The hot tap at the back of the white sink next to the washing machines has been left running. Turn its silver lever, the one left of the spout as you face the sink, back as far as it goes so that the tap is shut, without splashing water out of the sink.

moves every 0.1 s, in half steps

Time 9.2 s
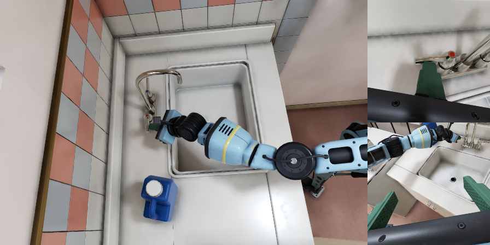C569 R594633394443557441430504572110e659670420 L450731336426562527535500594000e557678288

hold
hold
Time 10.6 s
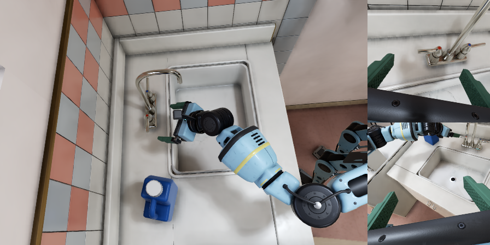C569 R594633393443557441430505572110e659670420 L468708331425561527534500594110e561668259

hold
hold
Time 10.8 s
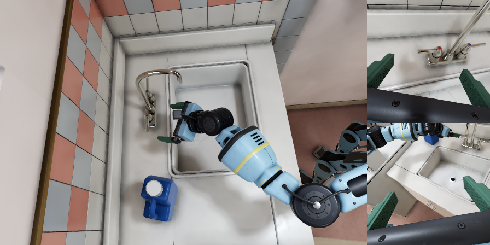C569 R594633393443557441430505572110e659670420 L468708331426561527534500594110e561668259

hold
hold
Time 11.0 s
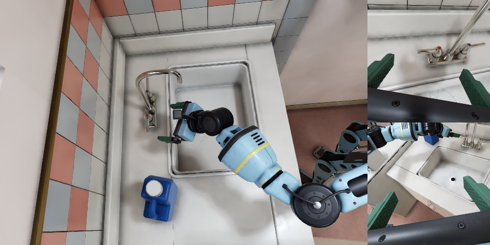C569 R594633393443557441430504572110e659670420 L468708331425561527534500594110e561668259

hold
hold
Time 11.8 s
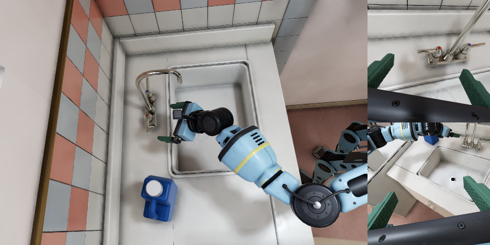C569 R594633393443557441430504572110e659670420 L468708331426561527534500594110e561668259

hold
hold
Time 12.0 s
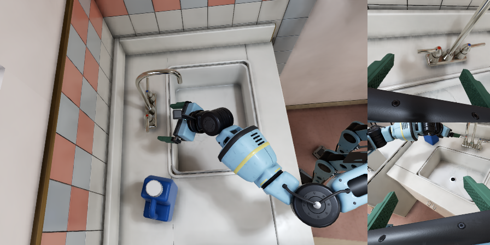C569 R594633393443557441430504572110e659670420 L468708331426561527534500594110e561668259

done
